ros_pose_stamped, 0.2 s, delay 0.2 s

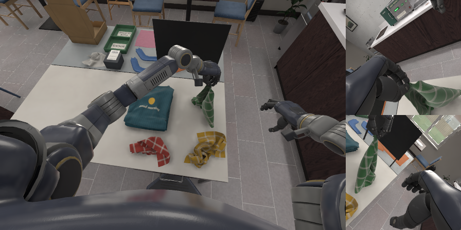R 402 -328 1172, 17 4 -99, 95 26 17, 73, tips 15 3 124, 21 90 125, 4 90 125, -12 92 122, -27 91 109. L 561 -105 1155, 10 -18 -98, -41 89 -21, 0, tips 16 -44 122, 21 -56 125, 5 -51 123, -12 -50 122, -28 -51 110. Base. Head 8 62. Camera 98 7 1680, 46 7 -88, 14 -99 0
right_pose: {position: {x: 0.4017, y: -0.3277, z: 1.1717}, orientation: {x: 0.605, y: 0.792, z: 0.067, w: 0.054}}
right_gripper: {position: 0.0726}
right_thumb: {thumb_x: 0.0151, thumb_y: 0.0027, thumb_z: 0.1245}
right_index: {index_x: 0.0211, index_y: 0.0902, index_z: 0.1252}
right_middle: {middle_x: 0.0038, middle_y: 0.0904, middle_z: 0.1252}
right_ring: {ring_x: -0.0123, ring_y: 0.0915, ring_z: 0.1220}
right_little: {little_x: -0.0271, little_y: 0.0908, little_z: 0.1086}
left_pose: {position: {x: 0.5614, y: -0.1045, z: 1.1548}, orientation: {x: -0.212, y: 0.972, z: -0.100, w: 0.029}}
left_gripper: {position: 0.0000}
left_thumb: {thumb_x: 0.0159, thumb_y: -0.0435, thumb_z: 0.1224}
left_index: {index_x: 0.0215, index_y: -0.0560, index_z: 0.1253}
left_middle: {middle_x: 0.0046, middle_y: -0.0509, middle_z: 0.1234}
left_ring: {ring_x: -0.0122, ring_y: -0.0501, ring_z: 0.1215}
left_little: {little_x: -0.0277, little_y: -0.0512, little_z: 0.1095}
base: {forward: 0.0000, left: 0.0000, turn_left: 0.000}
head: {pan: 0.141, tilt: 1.081}

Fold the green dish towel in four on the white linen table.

right_pose: {position: {x: 0.4016, y: -0.3276, z: 1.1720}, orientation: {x: 0.605, y: 0.792, z: 0.067, w: 0.054}}
right_gripper: {position: 0.0729}
right_thumb: {thumb_x: 0.0152, thumb_y: 0.0024, thumb_z: 0.1244}
right_index: {index_x: 0.0210, index_y: 0.0899, index_z: 0.1252}
right_middle: {middle_x: 0.0039, middle_y: 0.0901, middle_z: 0.1253}
right_ring: {ring_x: -0.0122, ring_y: 0.0917, ring_z: 0.1220}
right_little: {little_x: -0.0276, little_y: 0.0921, little_z: 0.1082}
left_pose: {position: {x: 0.5607, y: -0.0886, z: 1.2133}, orientation: {x: -0.263, y: 0.953, z: -0.142, w: 0.047}}
left_thumb: {thumb_x: 0.0169, thumb_y: -0.0540, thumb_z: 0.1183}
left_index: {index_x: 0.0201, index_y: -0.0471, index_z: 0.1220}
left_middle: {middle_x: 0.0046, middle_y: -0.0499, middle_z: 0.1229}
left_ring: {ring_x: -0.0122, ring_y: -0.0500, ring_z: 0.1215}
left_little: {little_x: -0.0276, little_y: -0.0512, little_z: 0.1095}
base: {forward: 0.0000, left: 0.0001, turn_left: 0.000}
